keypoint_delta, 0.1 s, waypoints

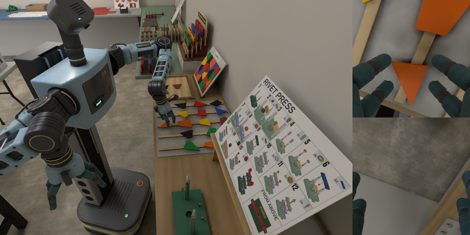R -281 519 317, -1 100 0, 86 0 50, 112, tips 19 -66 131, 19 66 131, -19 66 131, -19 -66 131. L -46 703 847, 21 97 12, 49 0 -87, 44, tips 18 30 131, 19 -30 131, -19 -30 131, -19 30 131. Base. Camera 747, 0 63 78, 100 0 0

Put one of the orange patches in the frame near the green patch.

R500499502501501498500501500r500500500 L499501498503501497498501504i500500500m500500500r500500500 B500500500
